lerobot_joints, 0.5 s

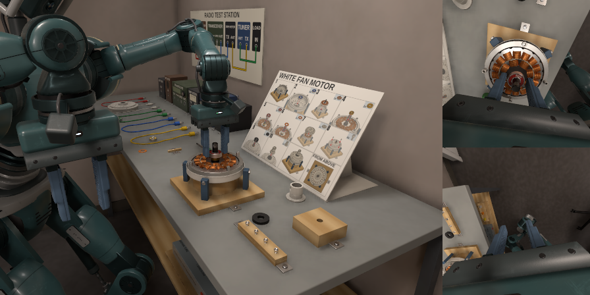R joints 119 75 -101 120 -75 101 -89, 360 -326 200, 1 0 -100, -70 -71 -1, 40. L joints 109 30 -109 102 -75 79 16, 444 107 118, -1 2 -100, -78 -63 -1, 41. Torso joints 322. Base. Camera 622 -674 436, -19 91 -36, 98 20 0
{"right_j1.pos": 119.4, "right_j2.pos": 74.7, "right_j3.pos": -100.8, "right_j4.pos": 119.8, "right_j5.pos": -75.0, "right_j6.pos": 101.0, "right_j7.pos": -89.3, "right_grip.pos": 36, "left_j1.pos": 109.4, "left_j2.pos": 30.0, "left_j3.pos": -109.2, "left_j4.pos": 101.8, "left_j5.pos": -75.3, "left_j6.pos": 79.0, "left_j7.pos": 16.5, "left_grip.pos": 38, "t1.pos": 322.5, "forward.pos": 0.0, "left.pos": 0.0, "turn_left.pos": 0.0}

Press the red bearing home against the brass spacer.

{"right_j1.pos": 119.4, "right_j2.pos": 74.7, "right_j3.pos": -100.8, "right_j4.pos": 119.8, "right_j5.pos": -75.0, "right_j6.pos": 101.0, "right_j7.pos": -89.3, "right_grip.pos": 36, "left_j1.pos": 110.4, "left_j2.pos": 30.2, "left_j3.pos": -108.5, "left_j4.pos": 101.6, "left_j5.pos": -74.3, "left_j6.pos": 80.2, "left_j7.pos": 16.1, "left_grip.pos": 38, "t1.pos": 322.4, "forward.pos": 0.2, "left.pos": -0.2, "turn_left.pos": 0.0}
